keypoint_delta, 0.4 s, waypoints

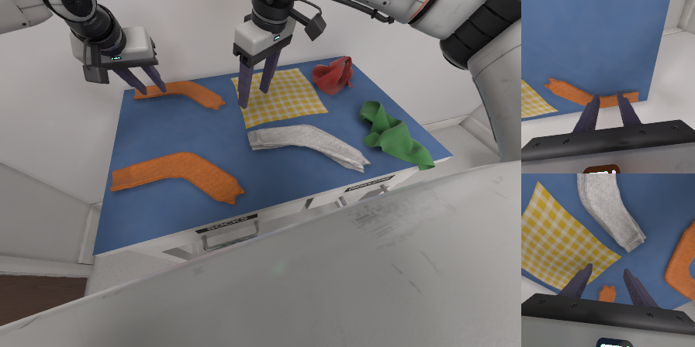R -18 286 423, -19 97 15, -64 -1 -77, 75. L -298 289 460, -12 87 49, -97 -1 -23, 40. Base. Head -19 58. Camera 1138, 0 85 53, 100 0 0

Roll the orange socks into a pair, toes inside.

R434529537478490519481492517 L442532535492483524491484527 B500500500
